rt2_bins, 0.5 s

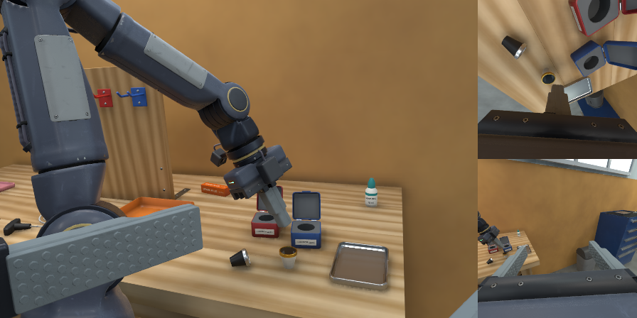R 382 -25 298, 46 88 -7, 89 -45 10, 110. L 239 470 86, 41 7 -91, 45 85 26, 0. Camera 417 -125 363, -38 89 -25, 92 38 -7

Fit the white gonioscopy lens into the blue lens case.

0 128 128 128 128 128 128 0 131 122 127 156 151 98 144
